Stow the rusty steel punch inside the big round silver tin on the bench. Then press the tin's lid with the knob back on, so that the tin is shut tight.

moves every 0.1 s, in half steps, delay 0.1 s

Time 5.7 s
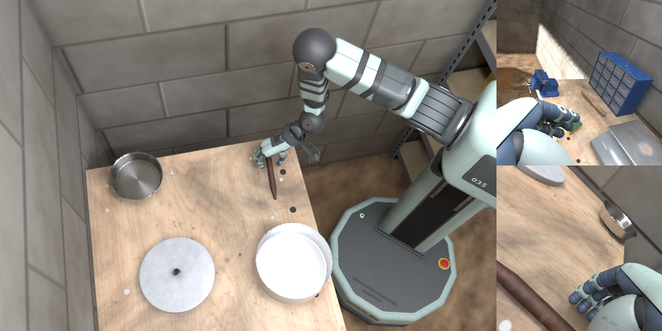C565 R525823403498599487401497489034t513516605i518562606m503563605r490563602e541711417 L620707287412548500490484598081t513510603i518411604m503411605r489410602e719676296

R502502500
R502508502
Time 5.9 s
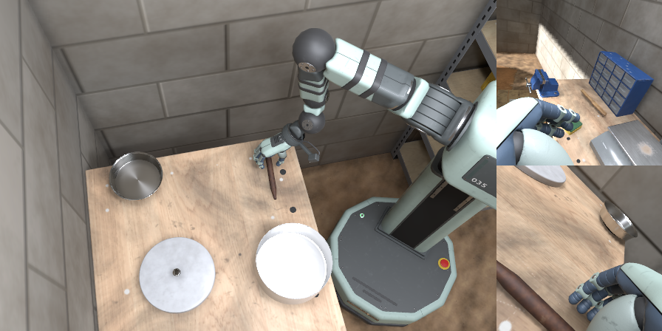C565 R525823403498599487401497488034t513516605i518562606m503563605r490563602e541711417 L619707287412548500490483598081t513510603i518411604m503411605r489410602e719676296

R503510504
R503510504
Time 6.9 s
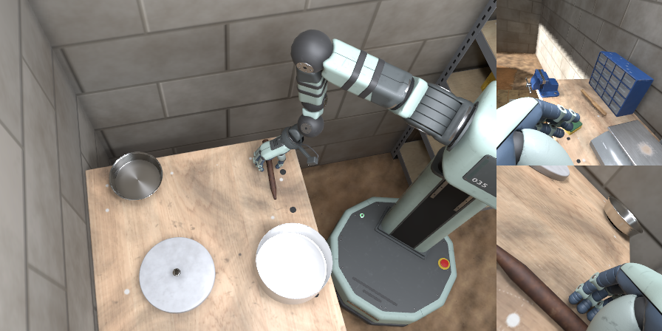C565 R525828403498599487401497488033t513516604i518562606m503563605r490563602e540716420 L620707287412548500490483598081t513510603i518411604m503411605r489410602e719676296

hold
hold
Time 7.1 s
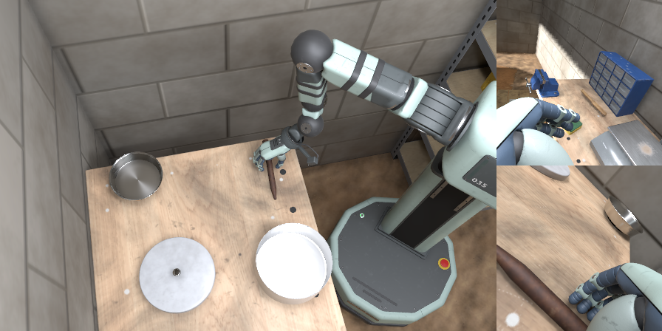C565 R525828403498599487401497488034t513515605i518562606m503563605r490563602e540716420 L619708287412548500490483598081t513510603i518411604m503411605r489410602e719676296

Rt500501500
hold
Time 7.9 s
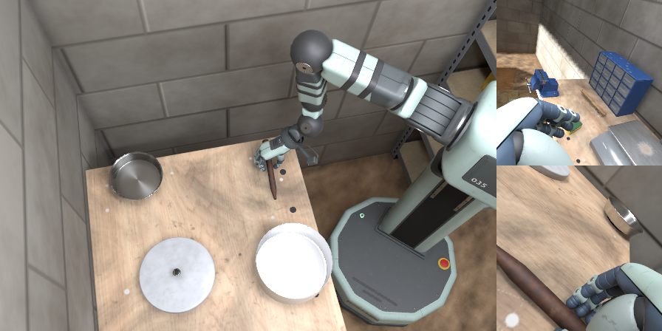C565 R525828403498599487401497488022t513522605i518555606m503557605r490557602e540716420 L619707287412548500490483598081t513510603i518411604m503411605r489410602e719676296

Rt500504500i500493500m500495500r500495500
Rt499499500m500495500r500495500
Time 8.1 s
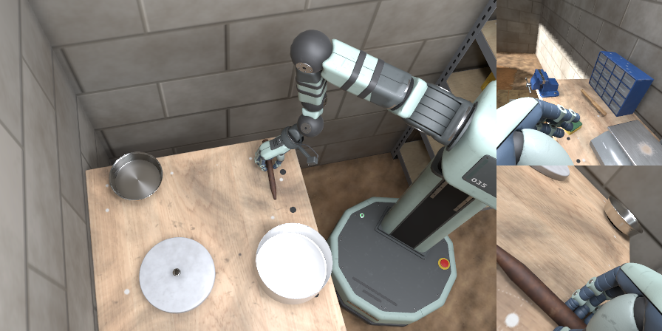C565 R525828403498599487401497488017t513524605i518552606m503554605r490554602e540716420 L619707287412548500490483598081t513510603i518411604m503411605r489410602e719676296

Ri500499499m500495500r500495500
Rm500495500r500494500
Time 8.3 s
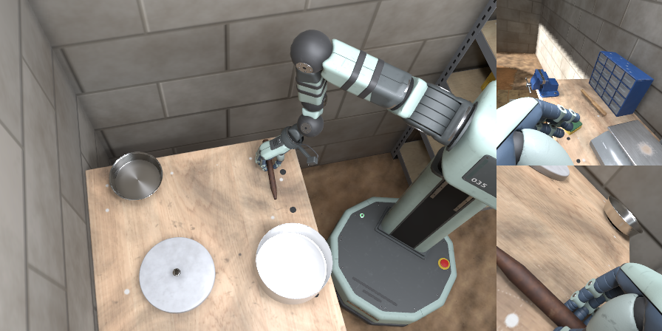C565 R525827403498599487401497488016t513522605i518550606m503551605r490551602e540716420 L619707287412548500490483598081t513510603i518411604m503411605r489410602e719676296

Rt500504499i500496499m500500499r500494500
Rt501512497i500492498m500499499r500498499
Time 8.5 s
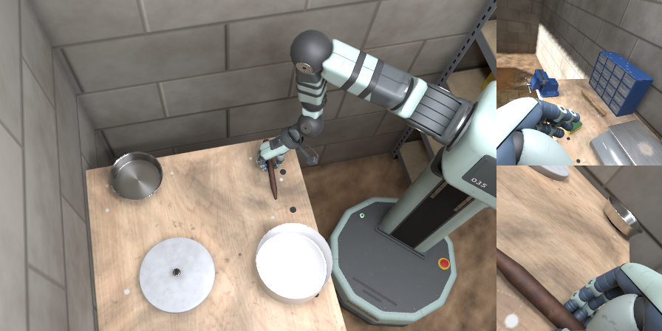C565 R525827403498599487401496488016t513521605i518550605m503549606r489549603e540716420 L619707287412548500490483598081t513510603i518411604m503411605r489410602e719676296

Rt502519495i499489497m500498498r500497499
Rt502521493i499489496m500496498r500496498
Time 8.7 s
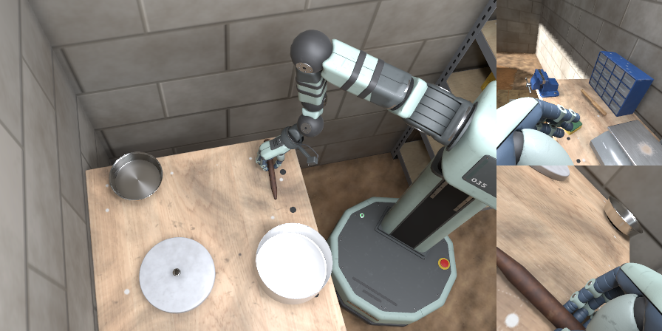C565 R525828403498599487401497488014t513522605i518548606m503549605r489548603e540716420 L619707287412548500490483598081t513510603i518411604m503411605r489410602e719676296

R502494500r500497499
R504476499t501519494
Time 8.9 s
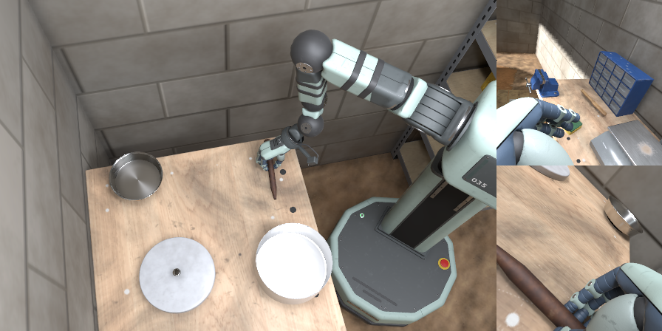C565 R525827403498599487401497488013t513523605i518548606m503549604r489548603e540716420 L619707287412548500490483598081t513510603i518411604m503411605r489410602e719676296

R504450499i499488495r501496499
R503424496496496499500
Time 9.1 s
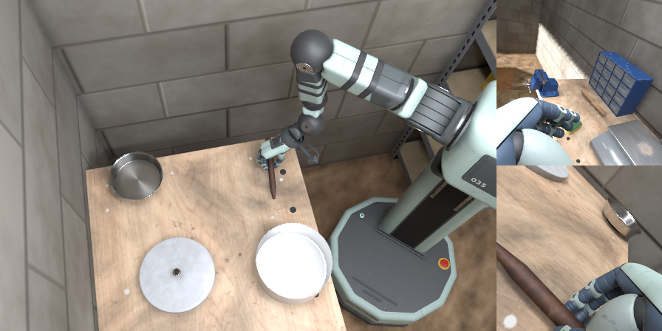C565 R525825403498599487401497488013t513524605i518549606m503549604r489548603e540714419 L619707287412548500490484598081t513510603i518411604m503411605r489410602e719676296

R503406494492492497500
R505394491487490496500
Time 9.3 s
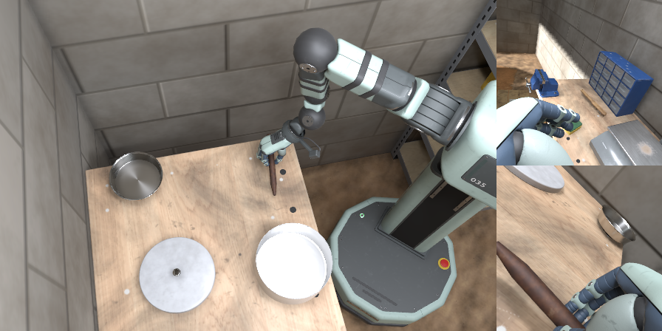C565 R525816402499599485401497486013t513523605i517549606m503549604r489547603e541707414 L619707287412548500490483598081t513510603i518411604m503411605r489410602e719676296

R506394485487488496500
R507402465487488496500
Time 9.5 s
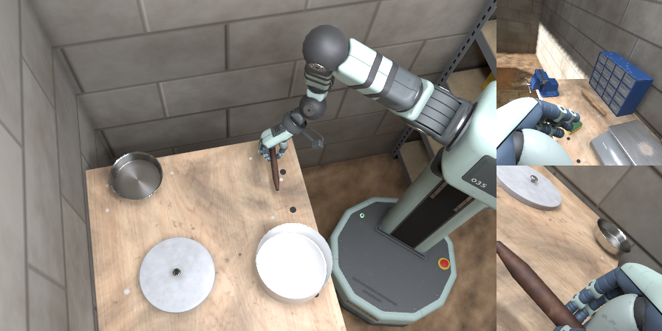C565 R525805401502598481402498483013t513523605i517549606m503549604r489547603e544698408 L619707287412548500490483598081t513510603i518411604m503411605r489410602e719676296

R512416442485488494500
R517440419483486492500
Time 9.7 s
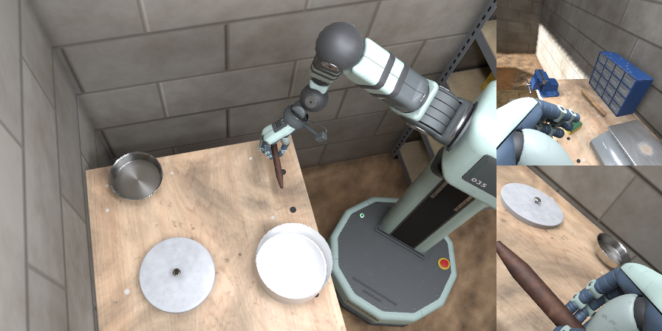C565 R526795396504597476402499478013t513523605i517549606m503549604r489547603e549689402 L619707287412548500490484598081t513510603i518411604m503411605r489410602e719676296

R519464405483484492500
R520482396485486494500
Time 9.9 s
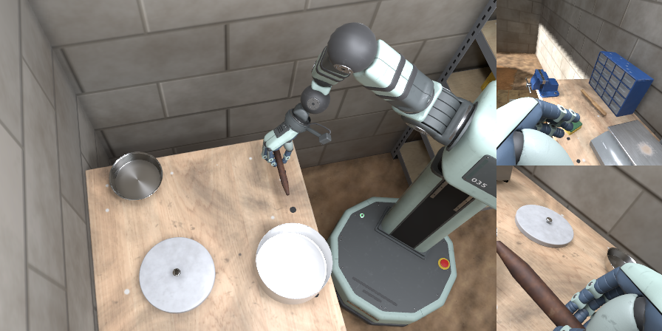C565 R528790387508595470404500473013t513523605i517549606m503549604r489547603e553684397 L619707287412548500490483598081t513510603i518411604m503411605r489410602e719676296

R520494396485488496500
R522500394485488496500
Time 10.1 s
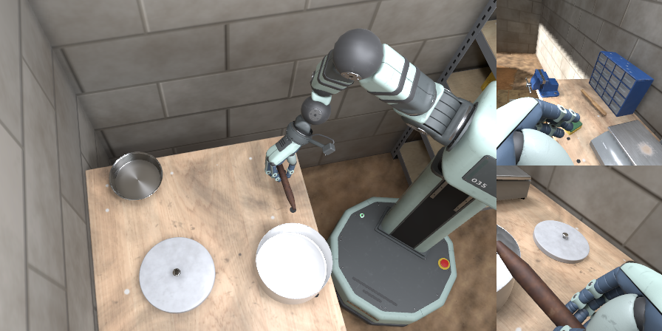C565 R530788375512593466405501468013t513523605i517549606m503549604r489547603e555682392 L619707287412548500490483598081t513510603i518411604m503411605r489410602e719676296

R522504394487488496500
R522504394487490496500t499519494i500487495m500497499
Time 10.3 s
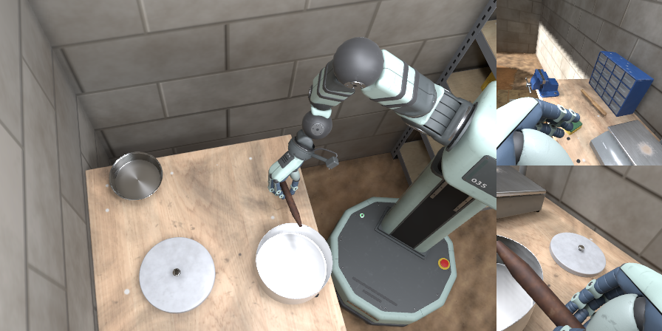C565 R532789364515591462407501464013t513523605i517549606m503549604r489547603e555682388 L619707287412548500490483598081t513510603i518411604m503411605r489410602e719676296

R522502394487490496500
R522502394487490494500
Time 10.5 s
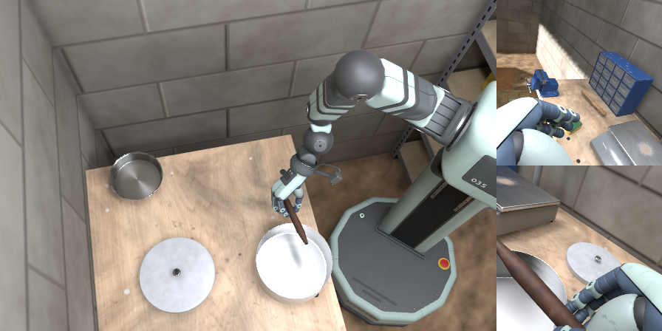C565 R534790352518589458408501461013t513523605i517549606m503549604r489547603e555684382 L619707287412548500490483598081t513510603i518411604m503411605r489410602e719676296

R521502398487490496500
R519502415490490497500
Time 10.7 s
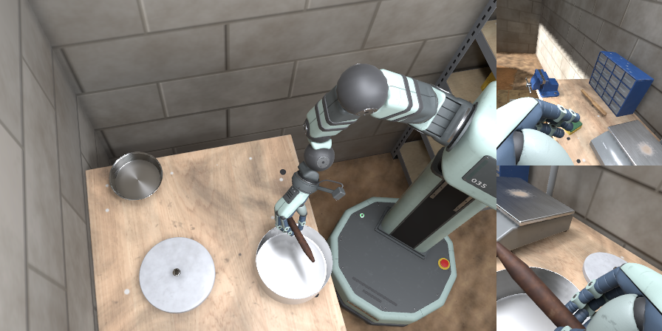C565 R536790340522587455410501457013t512523605i517549606m503549605r489547603e556685375 L619708287412548500490483598081t513510603i518411604m503411605r489410602e719676296

R516500435492492497500
R510498466
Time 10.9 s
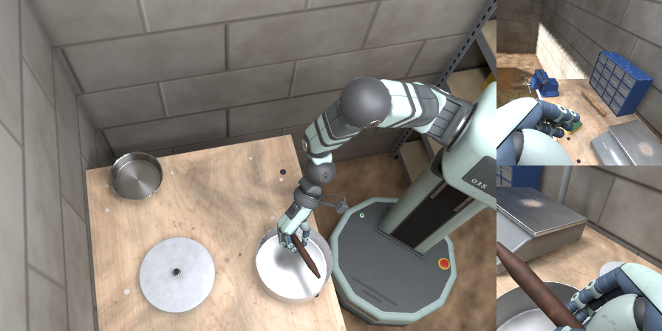C565 R538791331525585453411500454013t512523605i517549606m503549605r489547603e557686370 L619708287412548500490483598081t513510603i518411604m503411605r489410602e719676296

hold
R500496502498500500500t500518494r501495498
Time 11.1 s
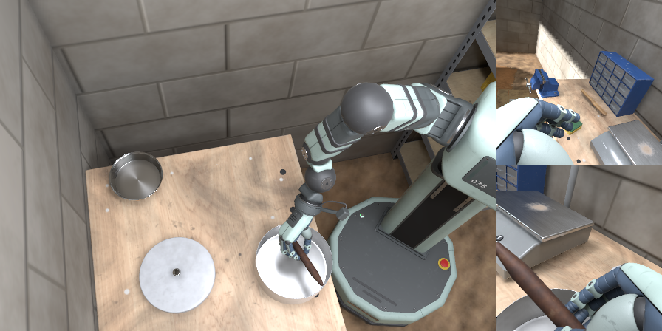C565 R539791328526584452412500453013t512523605i517549606m503549605r489547603e558687367 L619708287412548500490483598081t513510603i518411604m503411605r489410602e719676296

hold
hold
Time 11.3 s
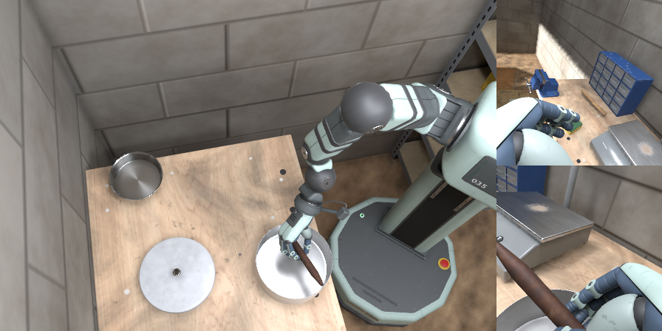C565 R538791329526584452412500453013t512523605i517549606m503549605r489547603e558687367 L620707287412548500490483598081t513510603i518411604m503411605r489410602e719676296

R496526503
R490552503
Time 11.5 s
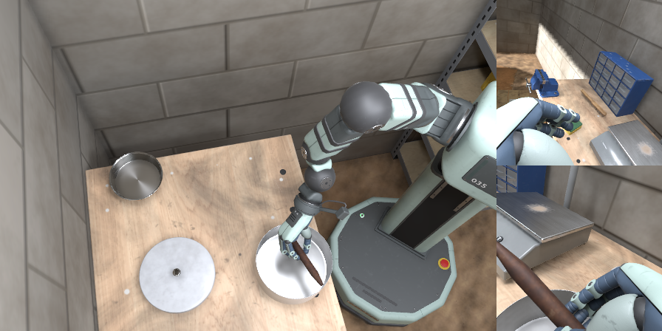C565 R538791328526584452412500453013t512523605i517548606m503549605r490547603e558687367 L620707287412548500490483598081t513510603i518411604m503411605r489410602e719676296

R491566505
R493564509
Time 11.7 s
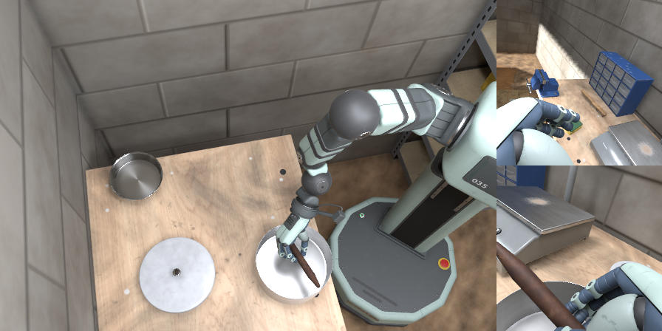C565 R537798329526584452412500453013t512523605i517548606m503549605r490547603e553693367 L620707287412548500490483598081t513510603i518411604m503411605r489410602e719676296

R497562510
R499556510502500502500
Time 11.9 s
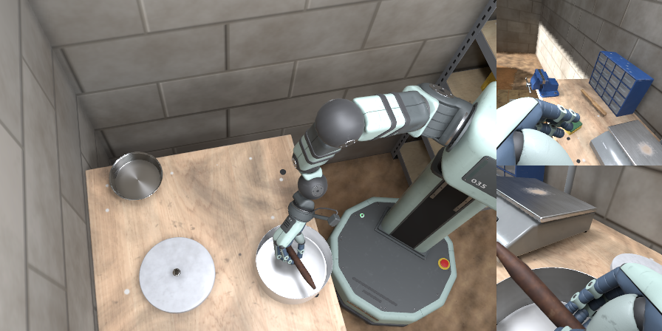C565 R536806329526584452412500453013t512523605i517548606m503549605r490547603e549700367 L619708287412548500490483598081t513510603i518411604m503411605r489410602e719676296

R501548506504500503500
R504538501508500503500
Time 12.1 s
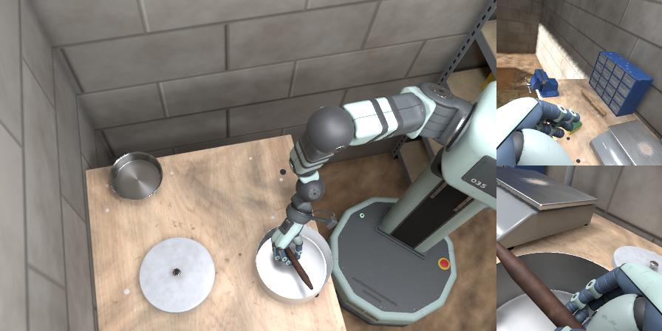C565 R536812330525585453412500453013t512523605i517548606m503549605r490547603e545706367 L619707287412548500490483598081t513510603i518411604m503411605r489410602e719676296

R504530499511500505500
R504522499513500506500
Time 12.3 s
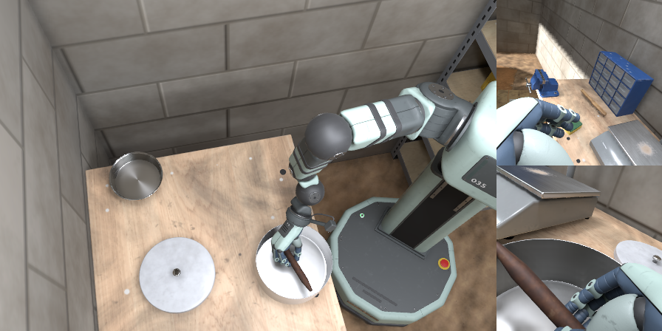C565 R536816330524586456412501453013t512523605i517548606m503549605r490547603e545710365 L619707287412548500490483598081t513510603i518411604m503411605r489410602e719676296

R504510499
hold
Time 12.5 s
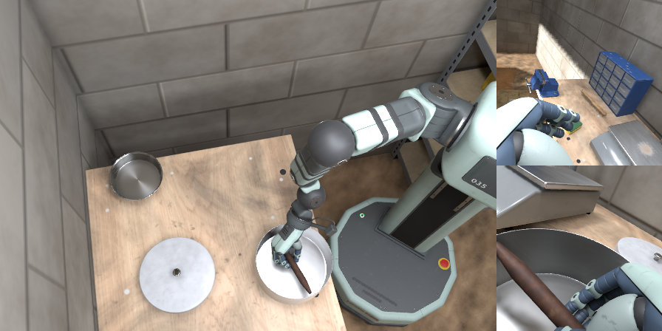C565 R536819330522589460412501453013t512523605i517548606m503549605r490547603e546711362 L619708287412548500490483598081t513510603i518411604m503411605r489410602e719676296

hold
R503496504
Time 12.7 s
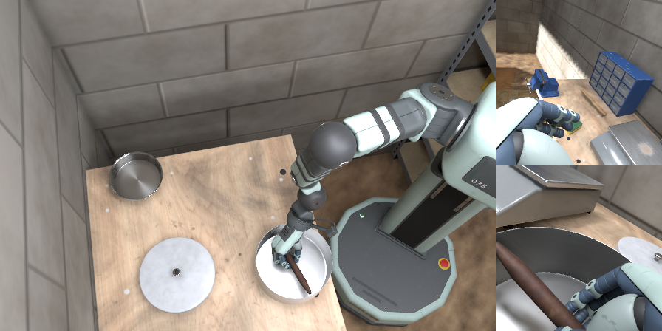C565 R536819330522589460412501453013t512523605i517548606m503549605r490547603e546711361 L620708287412548500490483598081t513510603i518411604m503411605r489410602e719676296

hold
R502500502504500501500m501498499
